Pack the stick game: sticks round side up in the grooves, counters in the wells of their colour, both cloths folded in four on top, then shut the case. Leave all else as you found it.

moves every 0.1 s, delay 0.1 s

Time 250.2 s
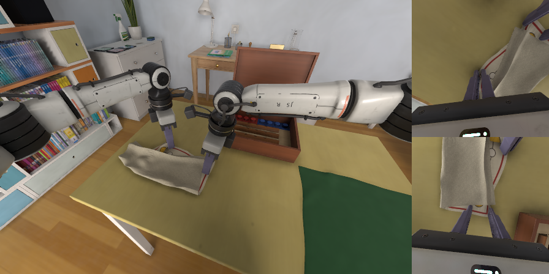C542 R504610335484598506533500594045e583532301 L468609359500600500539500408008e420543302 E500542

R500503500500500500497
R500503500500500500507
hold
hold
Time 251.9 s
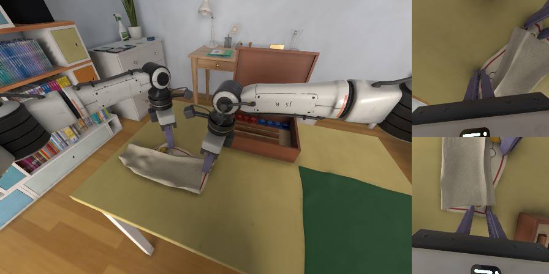C542 R504610335484599506534500594034e582532301 L468609359500600500539500408008e420543302 E500542

R501504500500500500494
hold
hold
hold
R501504500500500500495
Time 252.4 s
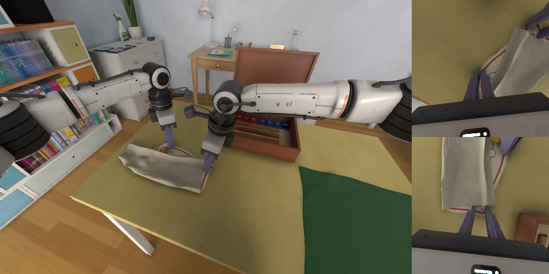C542 R504610335484599506534500594028e583532301 L468609359500600500539500408008e420543302 E500542

hold
R501505500
hold
R501504500500500500494
hold
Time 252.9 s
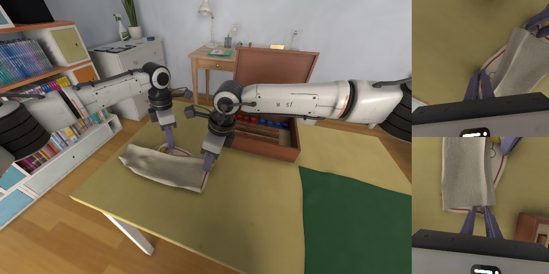C542 R504610335484598506534500594023e583532301 L468609359500600500539500408008e420543302 E500542

hold
hold
R501505500499500500495
hold
hold
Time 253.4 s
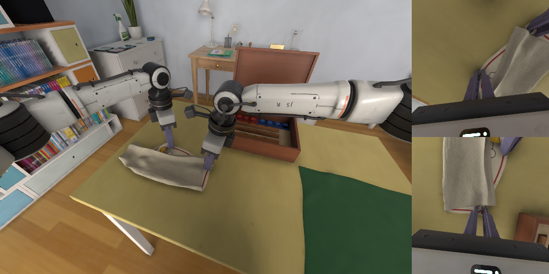C542 R504610335483598506533500594014e583532301 L468609359500600500539500408008e420543302 E500542

R501504500
R501504499500500499493
R501504499500500499493
hold
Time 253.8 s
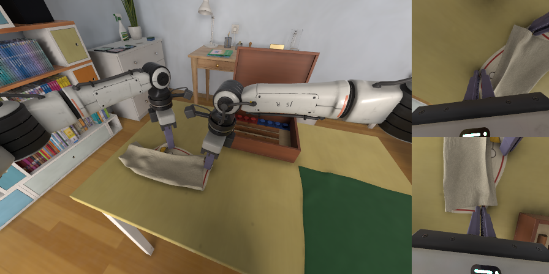C542 R504610335484598506533500594004e583532301 L468609359500600500539500408008e420543302 E500542

R501504500
hold
hold
R501505500
hold
R501504500
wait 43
R501503500 L500498501
R501500500 L500496501
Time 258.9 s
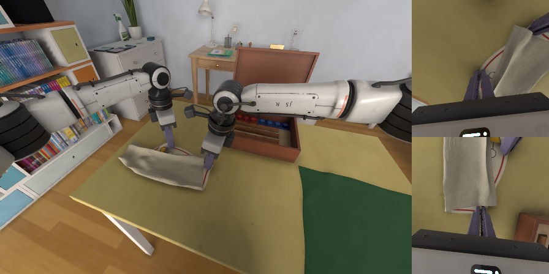C542 R504610335484599506533500594004e583532301 L468609359500600500539500408007e420543302 E500542

R501496499 L500494501
R502491499500501500495 L499491500
R502486499 L499487501
R502483498500501500500 L499484501
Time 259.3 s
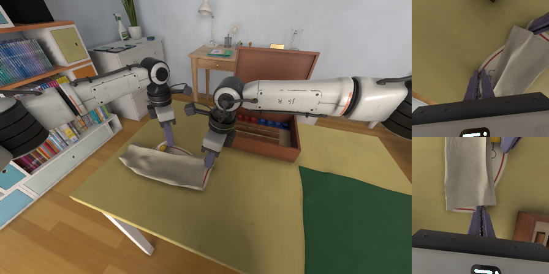C542 R504607335484599506534500594003e583531301 L468605359500600500539500408008e420542301 E500542

R503481497500503500500 L499482502500498500500
R504480496500504500500 L498481502500497500500
R505480494500506500500 L497481502500495500500e500487499
R506481493500508500500 L497481503500494500500
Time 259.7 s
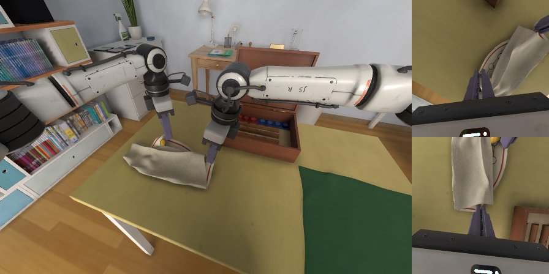C542 R506599333484599507539500592003e585527300 L467598360500600500542500409008e420538302 E500542

R507481492499508500500 L497481504500494500500
R507482493499508500500 L498482504500494500500
R507483493500507500500 L498483504500494500500
R506484494500507500500 L498483503500494500500
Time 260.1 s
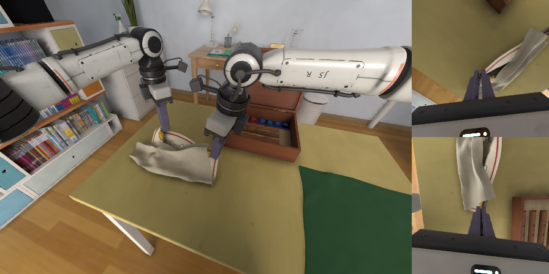C542 R509590330485599508550500587003e589522297 L466589362500600500551500414008e421533302 E500542

R505486495500506500500 L498486502500495501500
R504490496499505500500 L498490502500496501500
R503493497 L499493502
R501496498500502500500 L499496501501498500500
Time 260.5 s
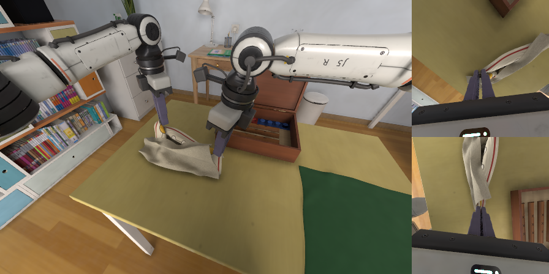C542 R511585328485599509557501582003e591519296 L465583363500600500557500418008e423530302 E500542

R500498499 L500498500
L500499500500500500500
hold
hold
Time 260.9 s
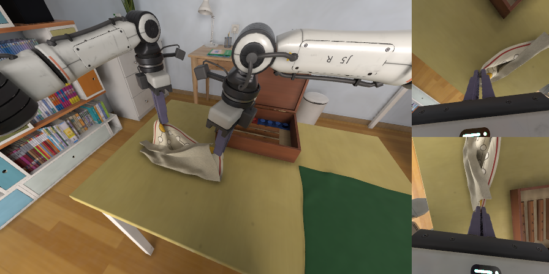C542 R511584327486598510558500582003e591518295 L465582363500600500557500418008e424529302 E500542

hold
hold
hold
hold
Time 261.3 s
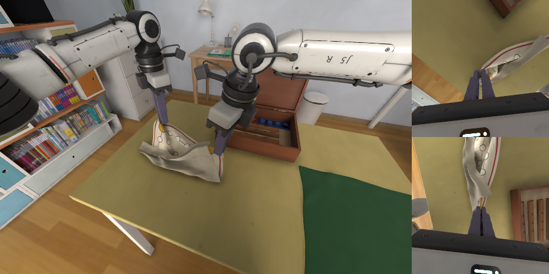C542 R511584327486598510558500582003e591518295 L465582363500600500557500418008e424529302 E500542

hold
hold
hold
hold
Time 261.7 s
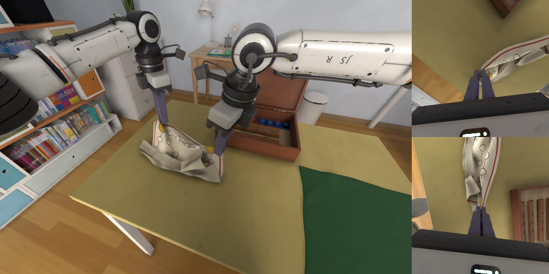C542 R511584327486598510558500582003e591518295 L465583363500600500557500418008e424529302 E500542

hold
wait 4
R501498499 L501498500500500499500
R501496499500501500500 L501495500501500498500
R501492498500502500500 L503491500502500497500
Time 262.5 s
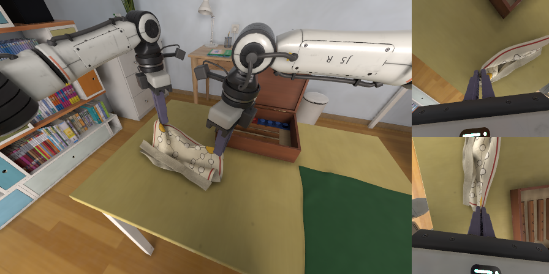C542 R511583327486598510558500582003e591518295 L465582363501600500557500418008e423529301 E500542

R502488496500503500500 L504487500503500496500
R503484494500503500500 L506482500504500494500
R503481493500504500500 L507478500505500493500
R503479493500505499500 L508475500505500493500
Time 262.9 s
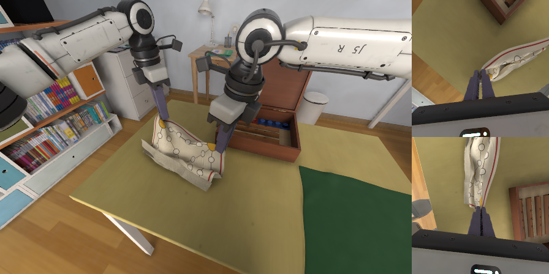C542 R512578326486598510561500580003e592516294 L467577363506600505557500418008e420528300 E500542

R503477493500505499500e500484493 L508474500505500492500e489491495
R503476492500504500500 L508474501505500492500e488491493
R503476492500505500500 L508473500505500491500
R503477492499505500500 L509474500505500491500
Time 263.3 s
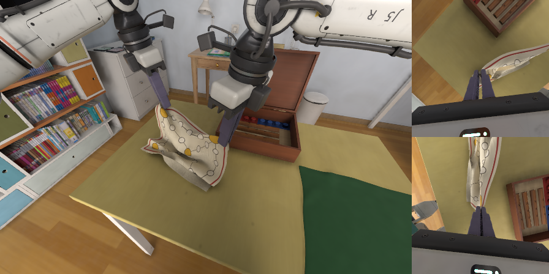C542 R513569322487598512566500575003e593509291 L470565363518598513557500418008e415524298 E500542

R503477493499505500500 L508474500506500492500
R503477493500505500500 L509473501506500492500
R504477492500505500500 L508472500506500492500
R504477492500505500500 L508473500505500492500
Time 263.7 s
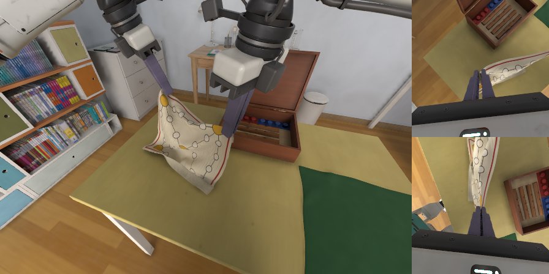C542 R515558319488598512572500570003e593505288 L474554363530593521557500418008e411523296 E500542

R503477492500505500500 L508473500505500492500
R503477492500505499500 L508473500506500491500
R503477493500505499500 L508473501506500491500e492495495
R503478493500504500500 L508474500505500492500
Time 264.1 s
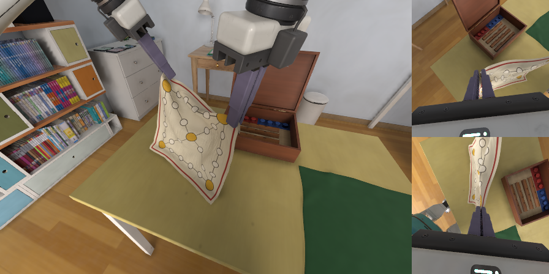C542 R516548316489598513577500564003e593500285 L478542363541586529557500418008e408522294 E500542

R503480493500504500500 L507476500505500493500
R503484495500504500500 L506481500504500494500
R502487496500503500500 L504485500503500495500
R501491497 L504489500502500497500
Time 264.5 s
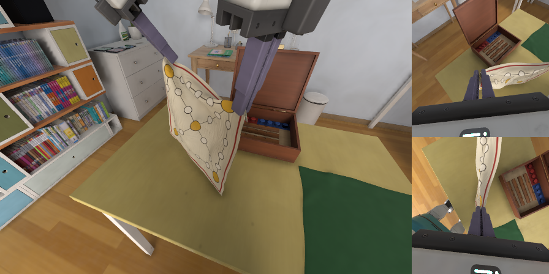C542 R518539313490598514581500559003e593495282 L481531363551578535557499418008e405520293 E500542

R501494498500501500500 L502493500502500498500
L501497500
hold
L500500501
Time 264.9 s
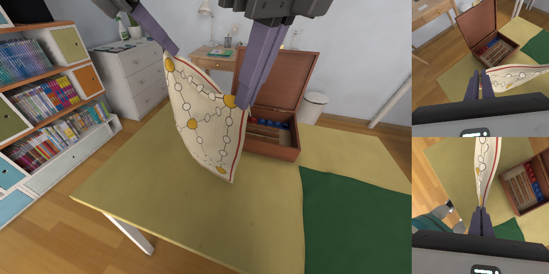C542 R518537312490598514582500558003e593495282 L482528363553576537557500418008e405520292 E500542

R500500500
hold
hold
hold
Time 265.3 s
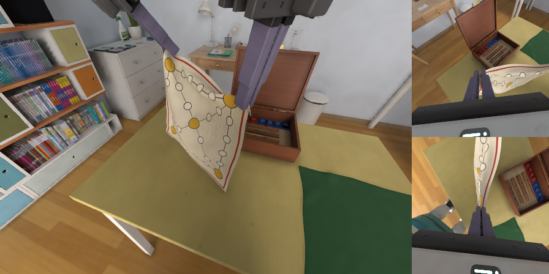C542 R518537312490598514582500558003e593495282 L482528363553576537557500418008e405520293 E500542

hold
hold
hold
hold
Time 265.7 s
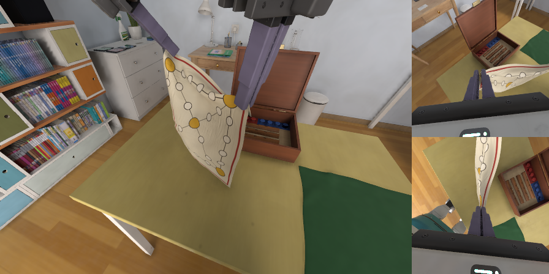C542 R518537312490598514582500558003e593495282 L482528363553576537557500418008e405520293 E500542

hold
hold
hold
hold
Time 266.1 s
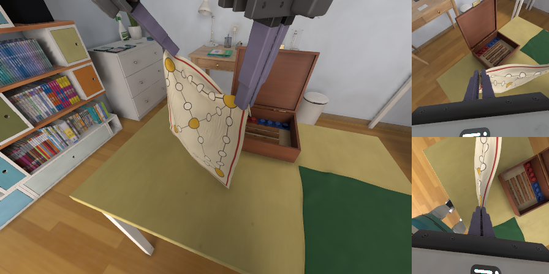C542 R518537312490598514582500558003e593495282 L482528363553576537557500418008e405520293 E500542

hold
hold
hold
hold
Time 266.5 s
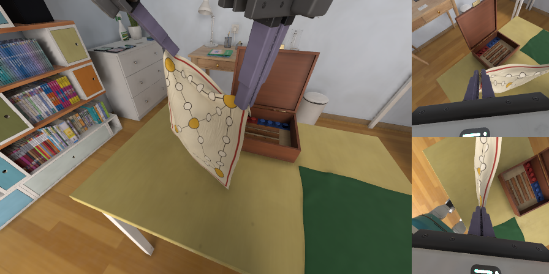C542 R518537312490598514582500558003e593495282 L482528363553576537557500418008e405520293 E500542

hold
hold
hold
hold
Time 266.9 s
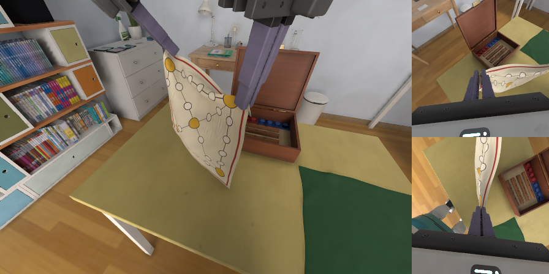C542 R518537312490598514582500558003e593495282 L482528363553576537557500418008e405520293 E500542

hold
hold
hold
hold
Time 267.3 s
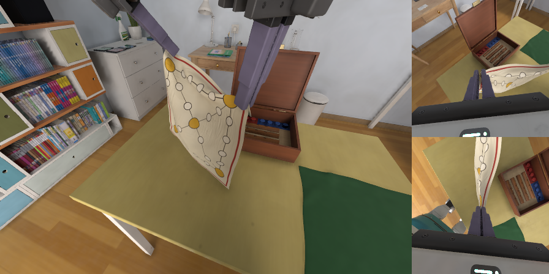C542 R518537312490598514582500558003e593495282 L482528363553576537557500418008e405520293 E500542

R501500501 L502501501
R503501502 L504502502
R505502503 L507504505499500501500
R507503504 L510506507
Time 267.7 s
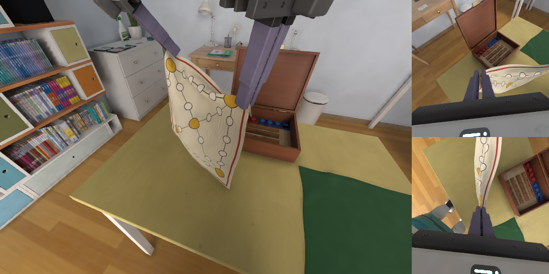C542 R519537312490598514582500558003e593495282 L483529364553576537557500418008e407520293 E500542

R509503506 L513507509500500501500
R511503507 L515508510500499501500
R511504507 L515508511499499501500
R510504506 L515509511499500501500
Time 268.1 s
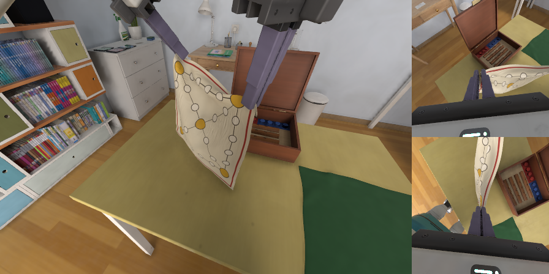C542 R522538315490598514582500558003e596497282 L488531367552578536557500418008e411520296 E500542

R508504505 L512509509500500501500
R506505504 L509509506500500502500
R501506501500501500500 L503509502499500502500
R497508498 L498509498498500503500
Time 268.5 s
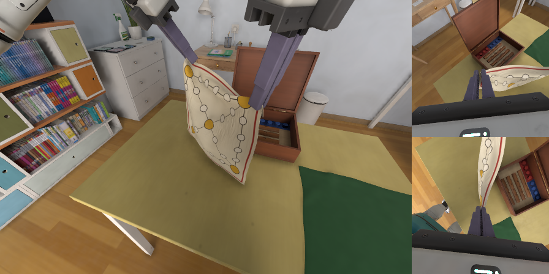C542 R526540317490598514582500558003e598499281 L493535371550579535558500418008e418520298 E500542

R494509495e499498499 L492510495498499503500
R492510494 L489510493498500503500
R490510493 L488511492497500503500
R490511493 L489511492497500503500e492499497
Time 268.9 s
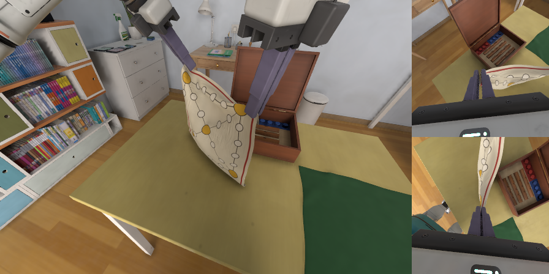C542 R524544315490598514582500557003e598499281 L491540369546582533558501418008e416521298 E500542

R490511493 L489512492498500503500
R490512493 L489511491498500503500
R489513493 L488512492497500503500
R490513493 L489513492497500503500
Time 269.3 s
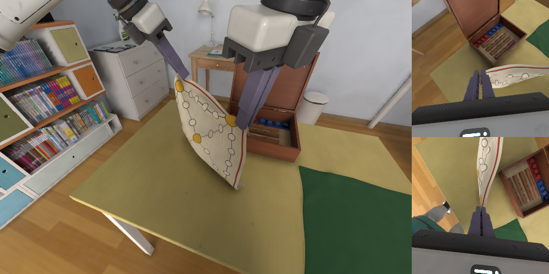C542 R519549312490598514582500557003e596499283 L486545366543585531558500418008e412522296 E500542

R490512492 L489513492498500503500
R489512492 L488512492498500503500
R489513492 L488512492498500503500
R489513493 L489512492498501503500
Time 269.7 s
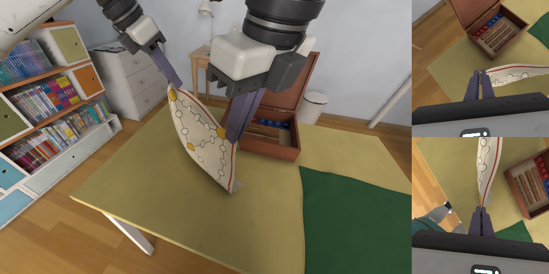C542 R514554309490598514582500557003e594499285 L481550362539588528558500418008e408524295 E500542

R489512493 L489512492498500503500
R489512492 L488513491498500503500
R490513492 L488513492497500503500
R490513493 L488512492497500503500
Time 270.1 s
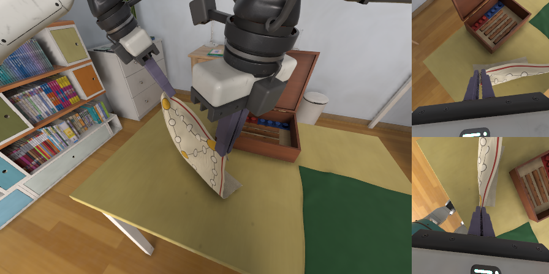C542 R510560305490599514582500557003e590500287 L476556359535590525558501418008e404526293 E500542

R490513493 L489512492498500503500
R489513492 L488513492498500503500
R489512492 L488513492498500503500
R489512493 L488512492498500502500
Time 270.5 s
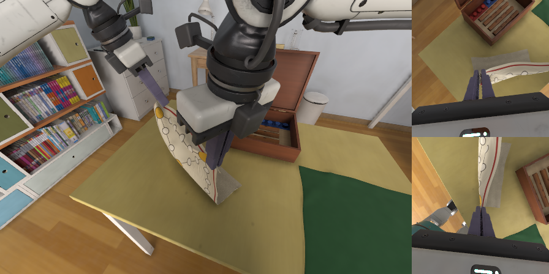C542 R505566302490599514582500557003e587500289 L471561355531593522558500418008e401528292 E500542

R489513492 L489512492498500502500
R490513493 L489512492498500503500
R491511494 L490511492498500503500
R492509494 L491509493498500503500e495498496
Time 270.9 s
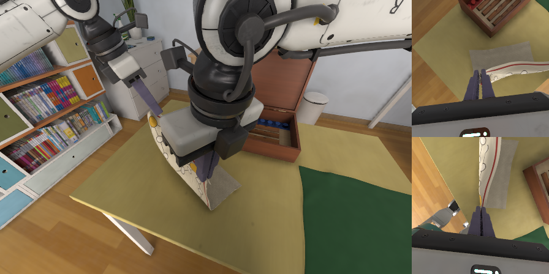C542 R500572299490598514582500557003e581501291 L465567351527594519558500418008e396531289 E500542

R494507495e493497500 L493507496
R497504498 L496503498
R498501499 L499502499
hold
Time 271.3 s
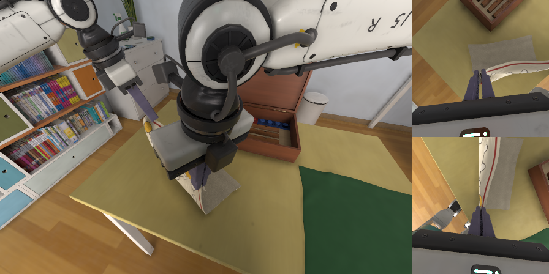C542 R498575297490598514582500557003e579500291 L462570349525595518558500418008e395531288 E500542

R500500500
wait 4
R501501501 L501501500
R502503501 L502503502
R503507502 L504507504
